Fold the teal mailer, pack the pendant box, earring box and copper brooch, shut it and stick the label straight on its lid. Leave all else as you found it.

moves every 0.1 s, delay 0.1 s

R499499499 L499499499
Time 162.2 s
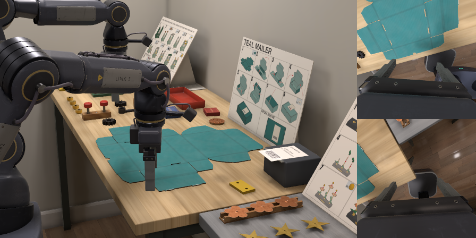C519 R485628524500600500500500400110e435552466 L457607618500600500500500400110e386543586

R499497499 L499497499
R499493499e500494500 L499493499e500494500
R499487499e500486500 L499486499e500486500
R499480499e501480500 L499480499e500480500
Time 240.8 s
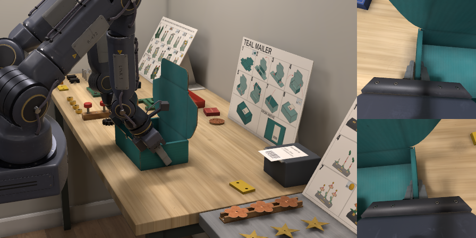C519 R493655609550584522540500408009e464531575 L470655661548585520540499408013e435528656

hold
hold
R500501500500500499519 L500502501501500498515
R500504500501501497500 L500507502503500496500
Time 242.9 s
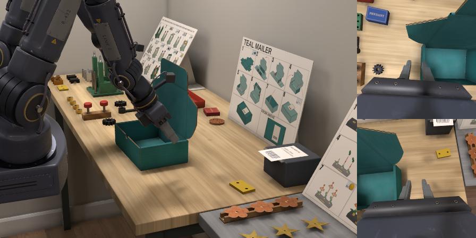C519 R498630587550584521538500408028e448509551 L465625668533594512535500406028e409506637

R512492443499501503500 L493494507498500506500
R513491438499502503500
R513490435498502503500 L499500500
R513490436498501503500
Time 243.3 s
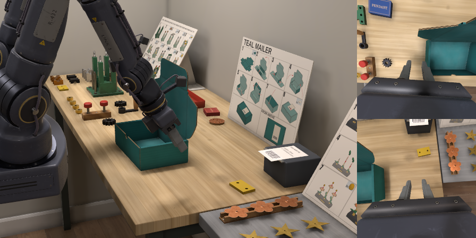C519 R503626564547586519537501407028e444506534 L462621672520598507534499406028e408505637

R513490436498501503500
R513491437498502503500e495500486
R513491438499502503500e499501490
R508494458499501502500e502502494
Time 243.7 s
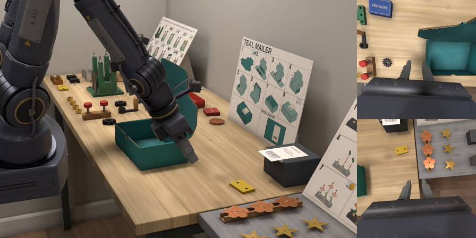C519 R509622536543589516535500406028e440505524 L462621672520598507534500406028e408505637

R502497484
hold
hold
hold
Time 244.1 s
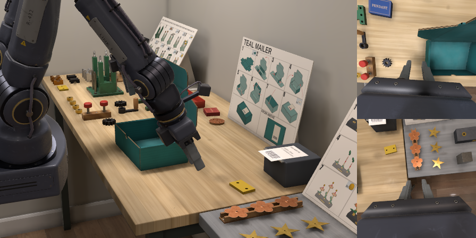C519 R511620525541590515535500406028e440505523 L462621672520598507534500406028e408505636

R499500500
hold
L498499501
hold
hold
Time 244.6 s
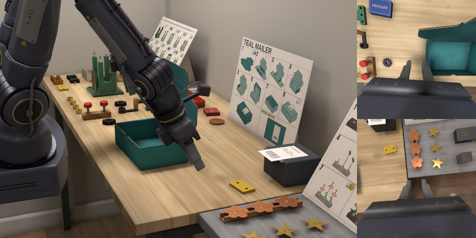C519 R511621525541590515534500406028e440505523 L462621672520598507534500406028e408505637

hold
B500502500
B501510500
B503523500
B504537500
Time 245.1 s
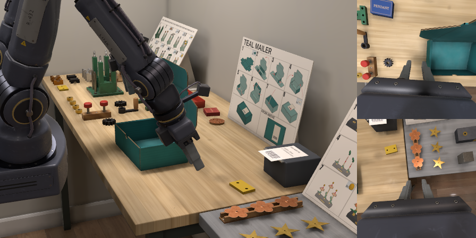C519 R511621527541590515534500406028e439505524 L461621674520598507534500406028e408505638

L498501504 B505547499
B507556499
B507560499
B507562499
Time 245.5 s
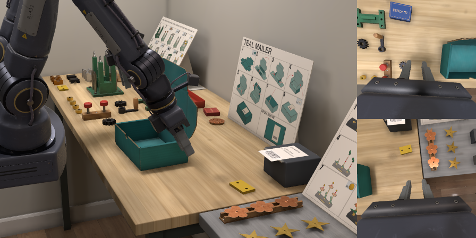C519 R505621549541590515534500406028e435505543 L456621695520598507534500406028e403505657

B507560500
B506553500
B505545500
B504534500
